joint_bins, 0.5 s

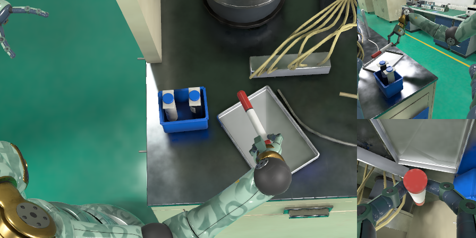R joints 32 27 12 77 -127 90 6, 479 -301 106, 47 45 -76, -87 37 -33, 12, tips 0 -11 96, 0 11 96. L joints 13 23 21 129 -67 90 -129, 288 130 300, 13 -99 -7, -99 -12 -7, 83, tips 0 50 96, 0 -49 97. Torso joints 539. Camera 131 -513 1260, 21 30 -93, 68 -72 -8

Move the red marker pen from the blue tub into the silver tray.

132 122 130 100 112 121 180 0 128 128 128 128 128 128 128 128 128 128 128 128 128 255 128 128 128 128 128 128 128
